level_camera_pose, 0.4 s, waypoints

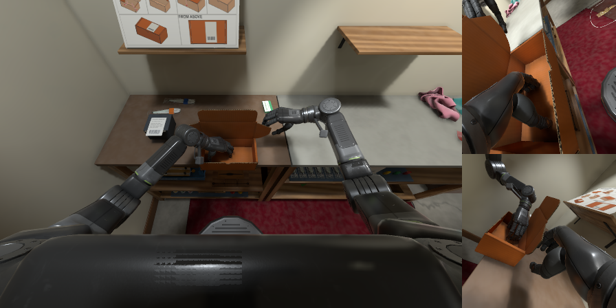R 168 518 432, -50 87 6, -86 -50 9, 35, tips 15 22 124, 21 72 125, 4 72 125, -12 72 121, -28 75 109. L -52 635 364, 0 100 1, -96 1 -29, 82, tips 15 2 125, 21 -94 126, 4 -95 124, -13 -97 122, -28 -97 106. Base. Head 0 58. Camera 1411, 0 86 52, 100 0 0
R542629358450587506414450509035t500500500i500500500m500500500r500500500l500500500 L487659341500600501404501471082t500500500i500500500m500500500r500500500l500500500 B500500500 E500500

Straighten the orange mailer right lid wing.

R538630348445582517421443523036 L486663340500600500404500471083i499499499m500499501
